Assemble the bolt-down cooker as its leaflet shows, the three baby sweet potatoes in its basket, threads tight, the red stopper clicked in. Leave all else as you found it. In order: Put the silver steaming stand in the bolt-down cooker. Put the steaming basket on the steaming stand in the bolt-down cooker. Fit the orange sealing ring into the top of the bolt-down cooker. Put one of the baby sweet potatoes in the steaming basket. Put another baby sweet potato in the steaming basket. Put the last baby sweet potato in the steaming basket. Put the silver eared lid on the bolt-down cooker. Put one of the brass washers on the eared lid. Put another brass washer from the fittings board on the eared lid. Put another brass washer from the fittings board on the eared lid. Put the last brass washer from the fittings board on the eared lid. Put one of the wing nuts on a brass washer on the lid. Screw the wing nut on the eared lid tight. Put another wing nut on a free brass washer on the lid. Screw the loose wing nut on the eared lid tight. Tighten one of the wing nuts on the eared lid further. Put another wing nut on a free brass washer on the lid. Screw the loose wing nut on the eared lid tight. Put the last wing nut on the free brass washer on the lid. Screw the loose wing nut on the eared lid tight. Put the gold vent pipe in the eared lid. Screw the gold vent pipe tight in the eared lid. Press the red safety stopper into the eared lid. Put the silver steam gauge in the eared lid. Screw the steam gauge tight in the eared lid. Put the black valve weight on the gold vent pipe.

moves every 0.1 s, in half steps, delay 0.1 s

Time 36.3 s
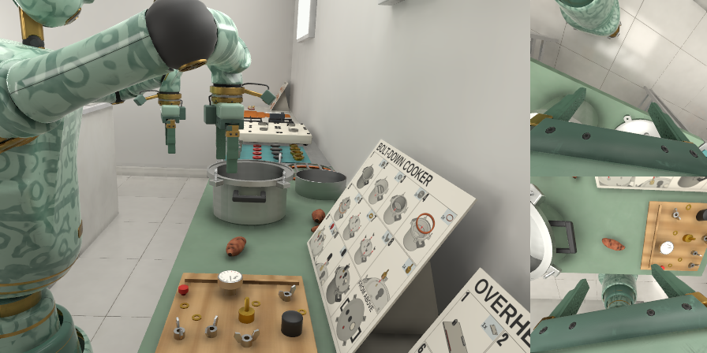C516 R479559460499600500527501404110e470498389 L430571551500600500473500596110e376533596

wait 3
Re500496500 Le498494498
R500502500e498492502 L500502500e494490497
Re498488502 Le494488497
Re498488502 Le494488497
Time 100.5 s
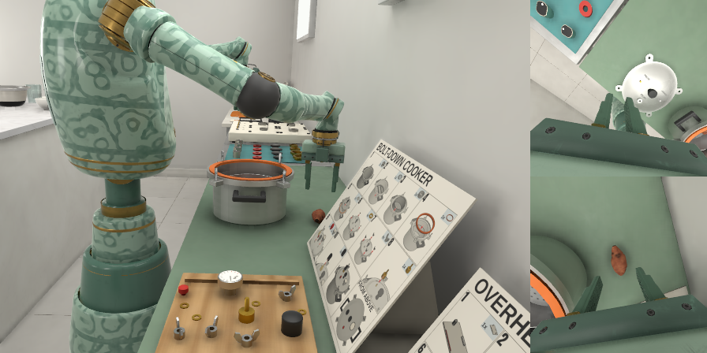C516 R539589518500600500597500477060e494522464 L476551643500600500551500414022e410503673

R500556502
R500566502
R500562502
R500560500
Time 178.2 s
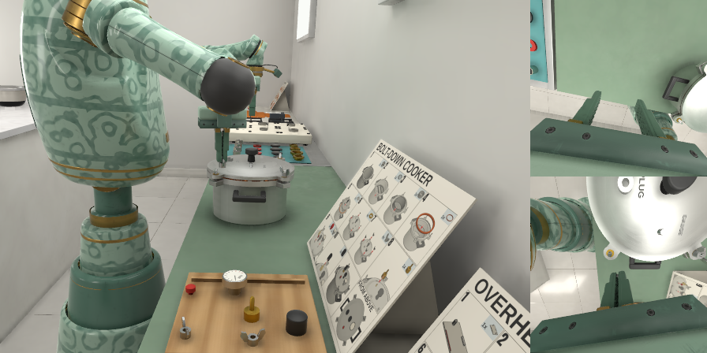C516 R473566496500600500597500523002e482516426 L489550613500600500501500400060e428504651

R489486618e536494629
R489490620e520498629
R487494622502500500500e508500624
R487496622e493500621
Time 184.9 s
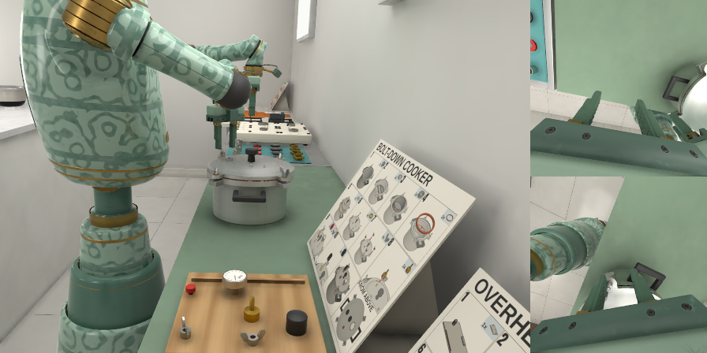C516 R471572565500600499576501565041e479522494 L489550613500600500501500400060e428505651

R538500476500492498500
R526500463500492498500
R510500459500490498500
R490500463500490500500
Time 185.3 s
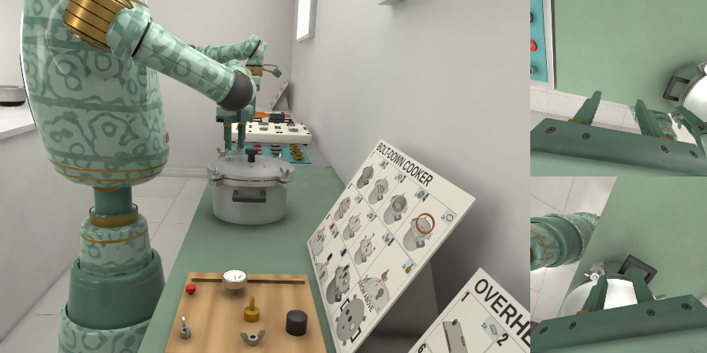C516 R478572562500600500573500569040e481523490 L489550613500600500501500400060e428505651

R471500477500492500500
R457500493498492500500
R455500515498490500500
R459500531500490502500
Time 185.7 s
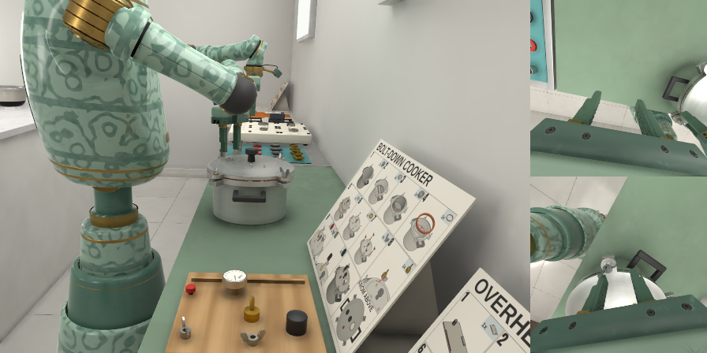C516 R474572556501600500567499574040e482523486 L489551613500600500501500400060e428505651

R474498541500492502500
R493498543500492500500
R516498532500492500500
R532498519502492500500e491504511
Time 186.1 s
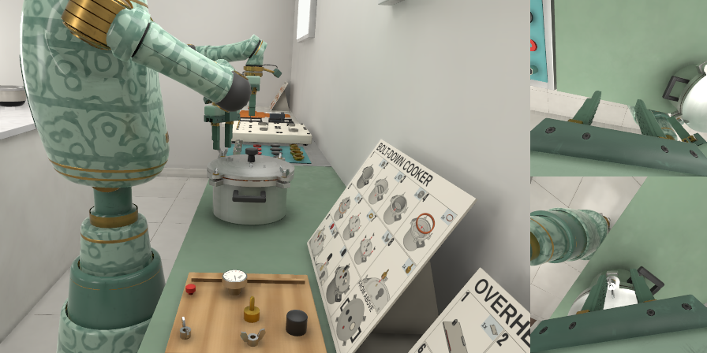C516 R468572564500600499562500579041e479523494 L489550613500600500501500400060e428505651

R542498499502492500500
R542500481500492500500
R530500466500492498500
R515500458502490498500
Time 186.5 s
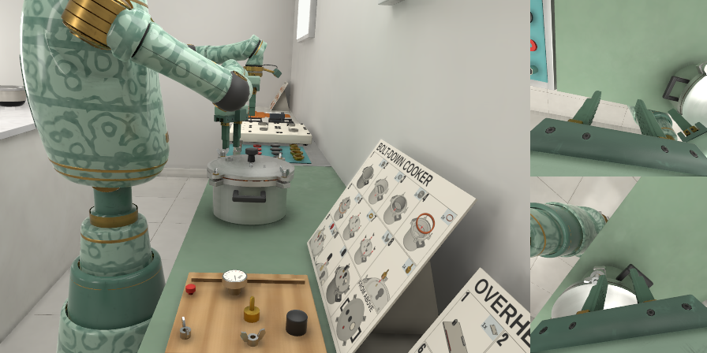C516 R476572565499600500557501582040e479523494 L489550613500600500501500400060e428505651

R492500463500490500500
R471500473500492500500
R459500490500492500500
R453500507498490500500
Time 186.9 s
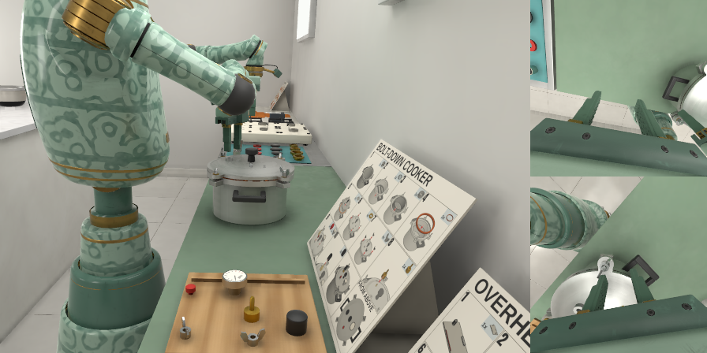C516 R476572558500600500552500585040e481524486 L489551613500600500501500400060e428505651

R456498525498490500500
R467498532500492502487
R492498503e494506503
R515502468e509510471
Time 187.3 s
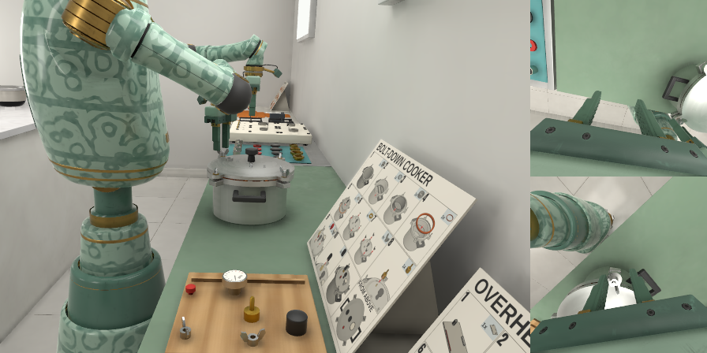C516 R467572561500600500545500589028e479524491 L489550613500600500501500400060e428505651

R517514468500500500500e507514469
R508522485
R502514496
R500504498500500500503
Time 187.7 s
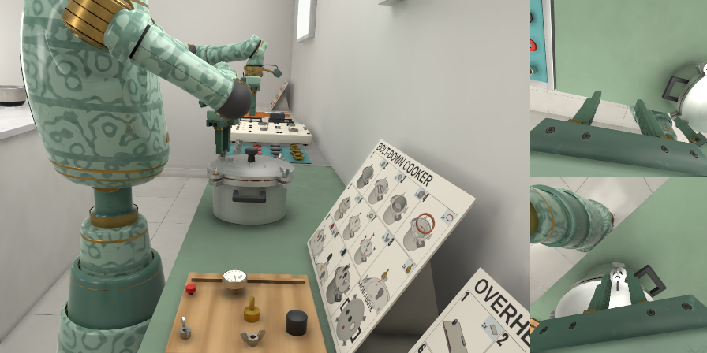C516 R469575556500600500545500589027e480527486 L489550612500600500501500400060e428505651

R500500498500500500500
R500500500500500500496
R498498500500500500470
R498498500
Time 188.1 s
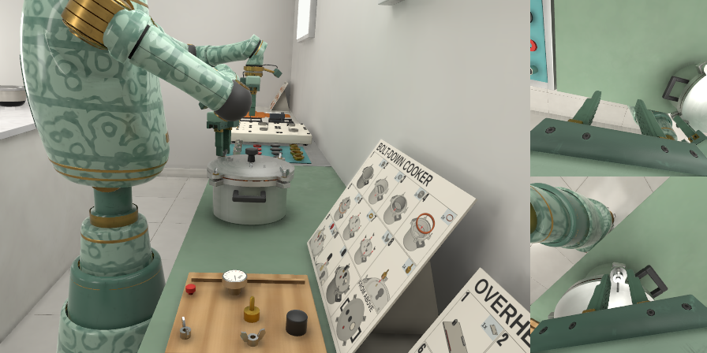C516 R469576556500600500545500589026e480527486 L489550613500600500501500400060e428505651

hold
hold
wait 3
R500498500500542500500
R500498500500584500500
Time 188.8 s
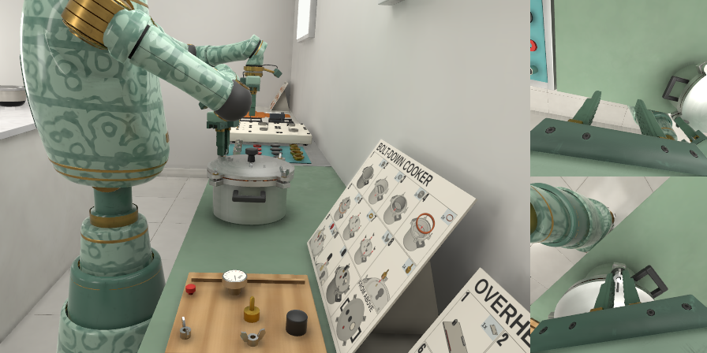C516 R469576556500600500545500589015e480527486 L489550613500600500501500400060e428505651

R500498500500596500500e506490501
R500498500502598498500
R500498500502600498500
R500498500500600500500
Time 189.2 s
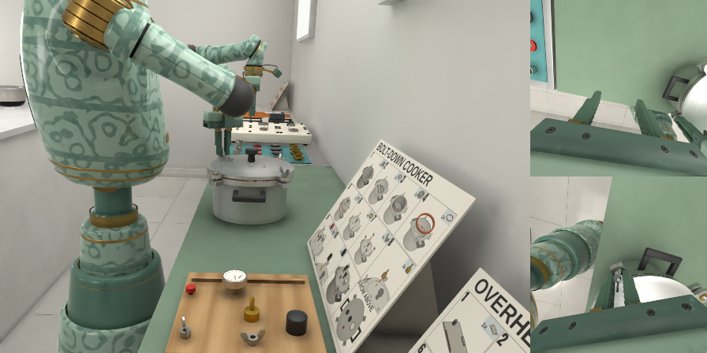C516 R469576556500600500587500549015e481525486 L489551613500600500501500400060e428505651

R500498500500600500500e506488501
R500498500502600500500
R500500500502602500500
R500500500500600500500
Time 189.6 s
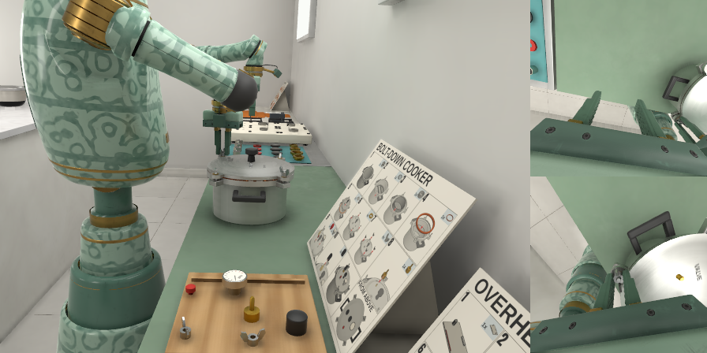C516 R469575556500600500594500467016e483521486 L489551613500600500501500400060e428505651

R502500500500598500500e504488502
R500500498500592500500
R500500498500560500500
R500500498500524500500
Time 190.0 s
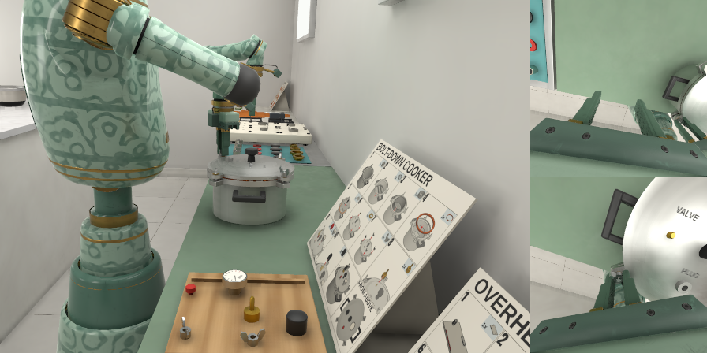C516 R469575557500600500556500417015e484518487 L489550613500600500501500400060e428505651

hold
hold
R500500498500522500500
R500500498500536500500
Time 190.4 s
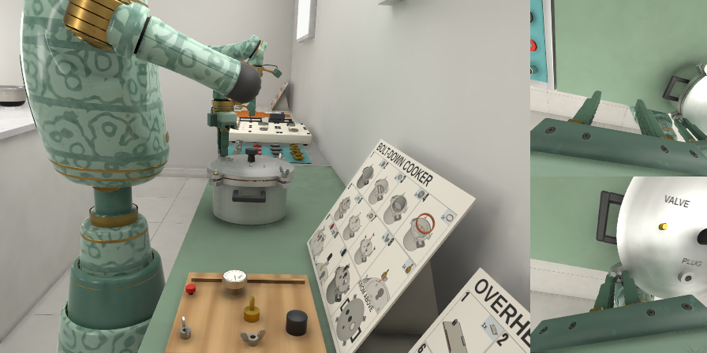C516 R469575557500600500542500409016e485517487 L489551613500600500501500400060e428505651

R500500498500528500500
hold
hold
R500500498500506498514
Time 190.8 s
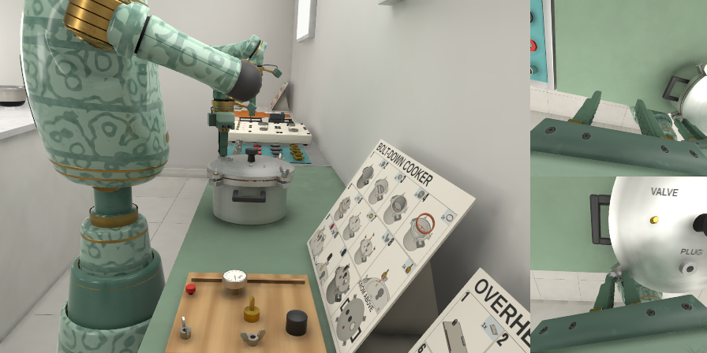C516 R469575557500600500528500404016e485516487 L489551613500600500501500400060e428505651

hold
hold
R500498500
hold
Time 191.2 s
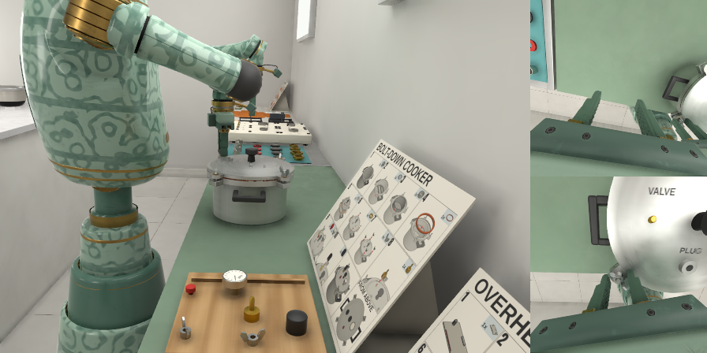C516 R469576556500600500526500403030e485516487 L489550613500600500501500400060e428505651

hold
R500494500
R502468496500498500500
R507442489500490500500e517468490
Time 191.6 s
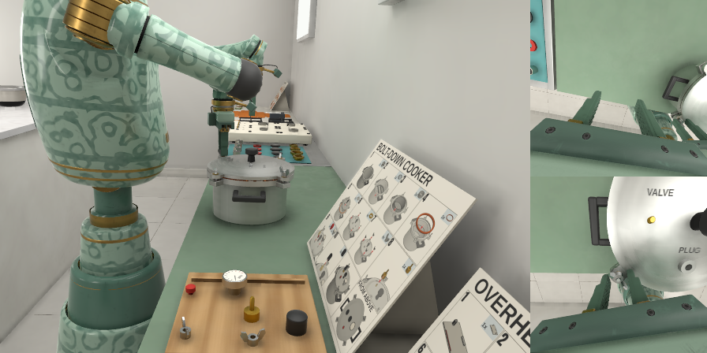C516 R469574556500600500525500403030e485516487 L489551613500600500501500400060e428505651

R530440462500462502500e524476461
R553454436500434502503e527488431
R568466420500420500500e521498415
R571476416498414500500e513508414
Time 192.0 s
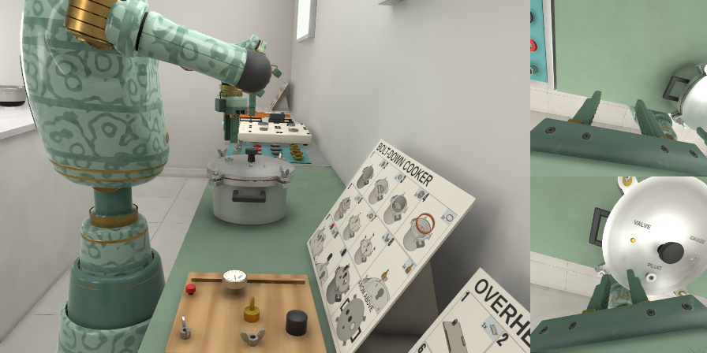C516 R478563546500600501557501418033e490511478 L489550613500600500501500400060e428505651

R571488418498414500495e505516415
R573496415498412500500e497524416
R571500416498414500500e489526423
R573504415498414500500e484526429
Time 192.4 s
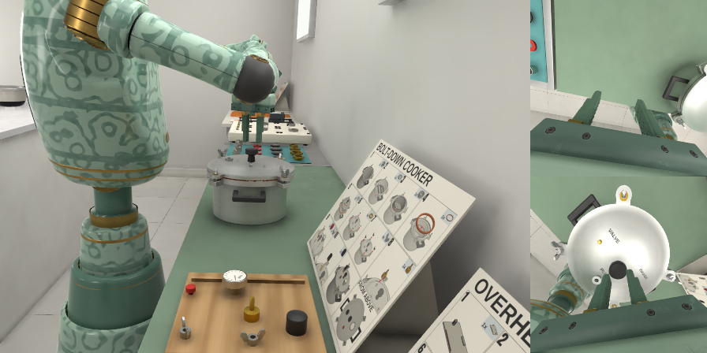C516 R493560528500600501595501470028e491514459 L489551613500600500501500400060e428505651

R575506413498412498500e481528434
R571506416500414498500e479528442
R559506431500430498503e481522458
R544506447498448498500e485516473
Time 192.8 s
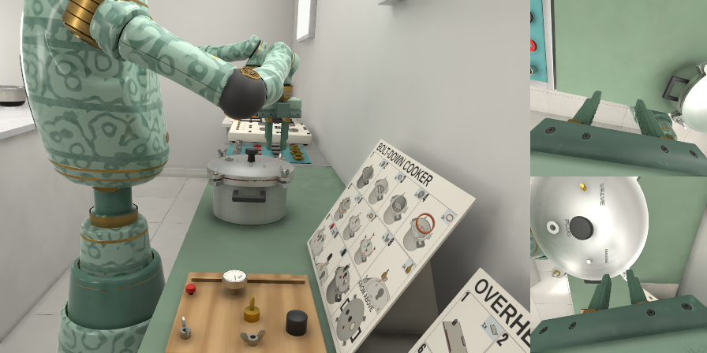C516 R507561512500600501596500526028e487520444 L489551613500600500501500400060e428505651

R523504471498472498496
hold
hold
R500498500500500500500
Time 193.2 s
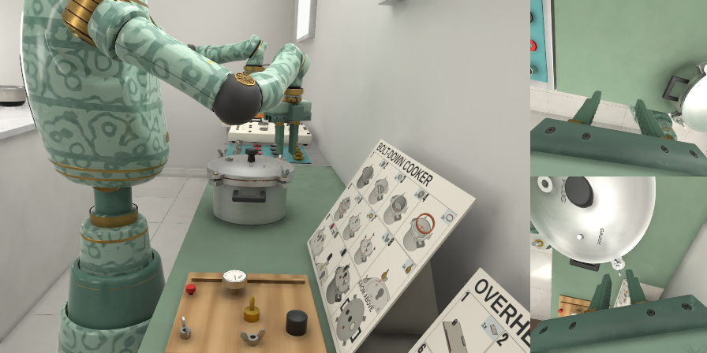C516 R513562504500600500587500549027e485523441 L489551613500600500501500400060e428505651

hold
hold
R498500500
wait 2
R500518500
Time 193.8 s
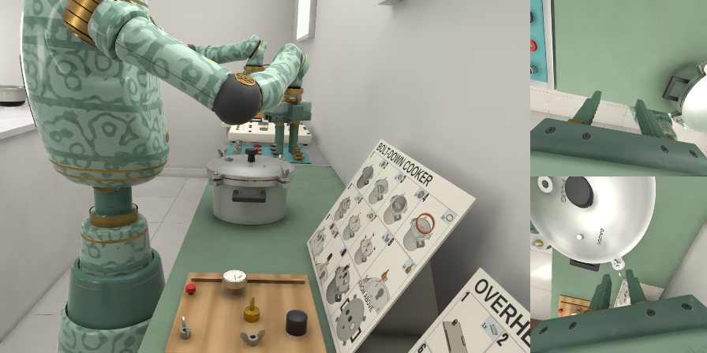C516 R513562504500600500587500549027e485523441 L489550613500600500501500400060e428505651

R500538498
R498544498
R498540500
R500540500
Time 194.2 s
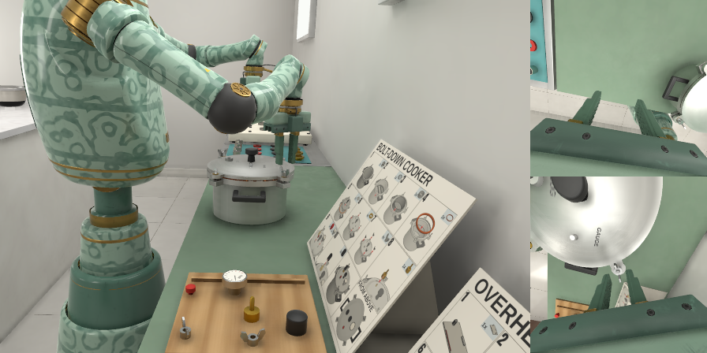C516 R513568504500600500587500549027e483527441 L489550613500600500501500400060e428505651

R500534500
R498520500
hold
hold
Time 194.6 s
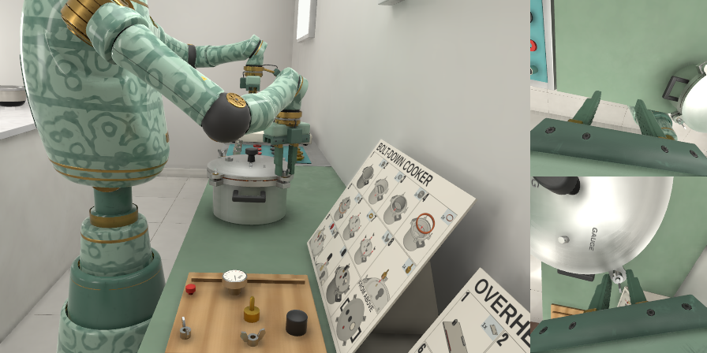C516 R513576504500600500587500550027e480531442 L489550613500600500501500400060e428505651

R500498500
R500498500500500500473
hold
hold
hold
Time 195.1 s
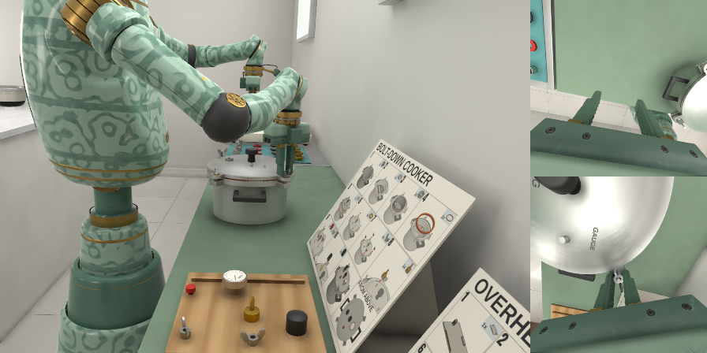C516 R513576504500600500587500549016e480531442 L489550613500600500501500400060e428505651

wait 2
R500500500500542500500e500500500
R500500500500584500500
R500500500500598500500
R500500498500598500500e506492495
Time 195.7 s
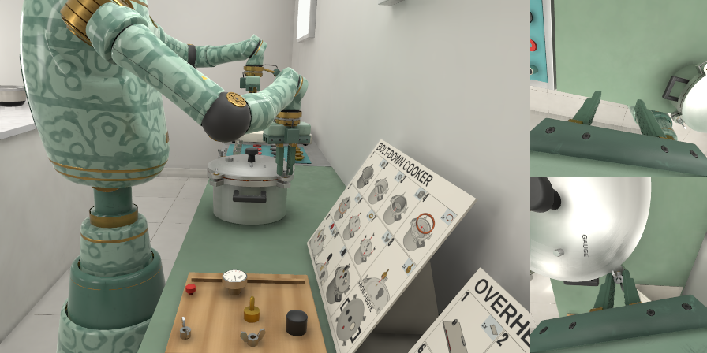C516 R513576504500600500598500520015e480531442 L489550613500600500501500400060e428505651

R500498498500600500500
R500498498500598500500
R500498500502598500500
R498498500500598500500e504492498
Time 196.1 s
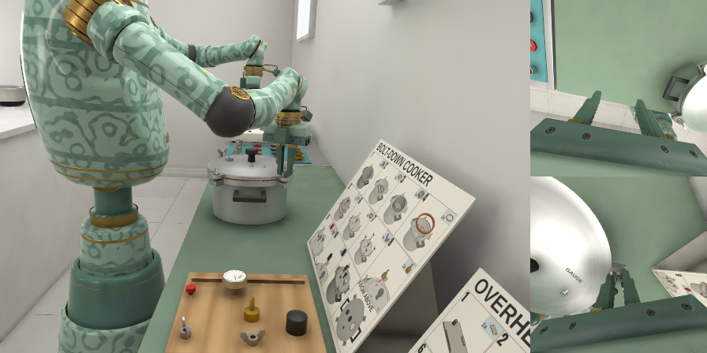C516 R513576504500600500585500448015e482528441 L489551613500600500501500400060e428505651

R498498500500602502500
R498498500502602502500
R498498500502602500500
R500498500500594500500e502494498
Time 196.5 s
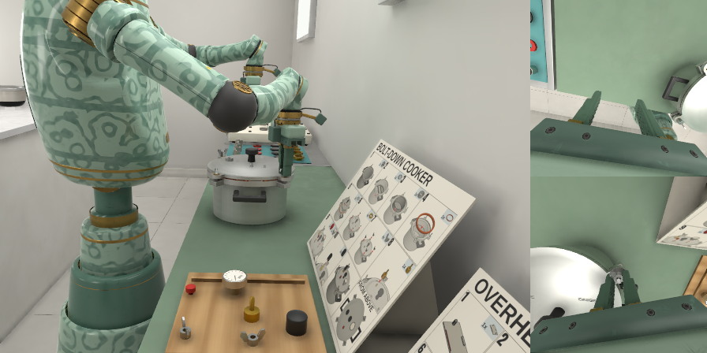C516 R513576504500600500527500404015e483526440 L489550613500600500501500400060e428505651

R500498500500562500500
hold
hold
hold
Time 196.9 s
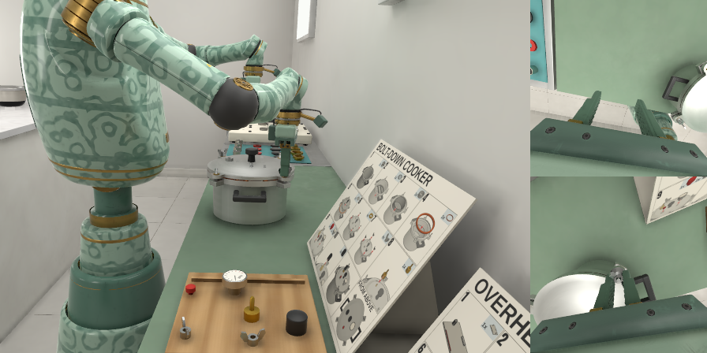C516 R513576504500600499485499401016e483525440 L489550613500600500501500400060e428505651

hold
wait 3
R500496500502506500515
R500496500502506500514
R500498500500504500500
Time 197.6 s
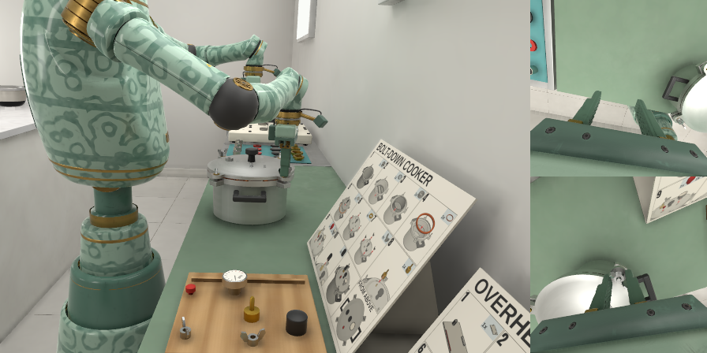C516 R513575504500600500483500401031e483525440 L489550613500600500501500400060e428505651

R498500500
hold
hold
R500482496
R497448492500498500500
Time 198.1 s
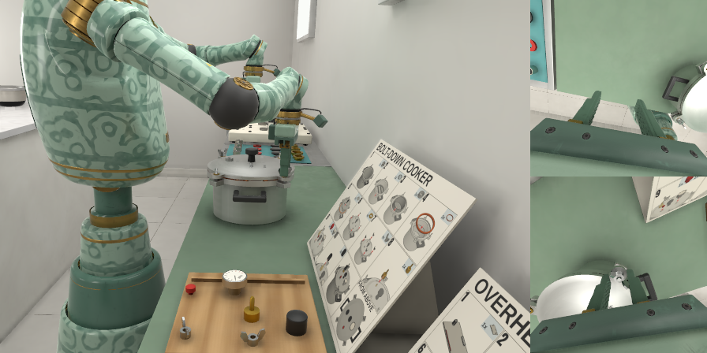C516 R513575504500600500482500402030e484525440 L489550613500600500501500400060e428505651

R494442468500488500494
R492464424500472500500
R488492395500462500493
R485516387500458502500e446514411
